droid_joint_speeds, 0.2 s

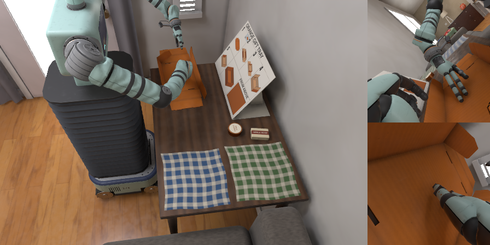R joints 54 15 -74 72 72 -52 -22, 431 70 2, 25 -10 -96, -10 99 -13, 25, tips 46 87 62, 22 120 81, 4 129 85. L joints 42 73 -74 82 -26 56 47, 420 287 91, 10 -43 -90, -21 87 -44, 45, tips 13 0 101, 13 -78 102, 5 -36 62. Torso joints 298. Base. Camera 290 -987 1063, 7 60 -79, 99 -13 -1

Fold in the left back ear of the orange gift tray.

[0.00, 0.00, 0.00, 0.00, 0.00, 0.00, 0.00, 0.88, 0.000, 0.000, 0.000, 0.000, 0.000, 0.000, 0.000, 0.000, 0.000, 0.19, -0.20, -0.01, -0.39, -0.03, 0.05, 0.18, 0.45, 0.000, 0.000, 0.000, 0.000, 0.000, 0.000, 0.000, 0.000, 0.000, 0.000, 0.000, 0.000, 0.00]
